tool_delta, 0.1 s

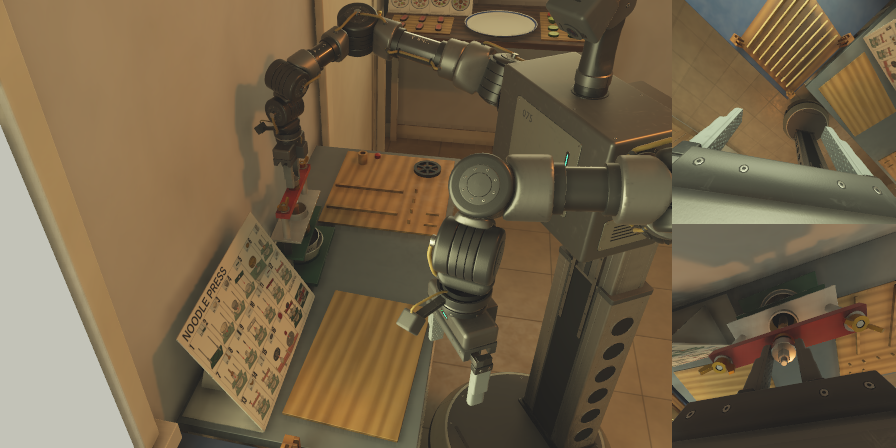R -145 905 1359, 2 100 0, 30 0 95, 31. L 143 697 570, 0 100 0, -31 0 95, 110. Base. Camera 1168, -2 61 79, 100 4 0

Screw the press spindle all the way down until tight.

R499500501501500560469 L500500500 B500500500
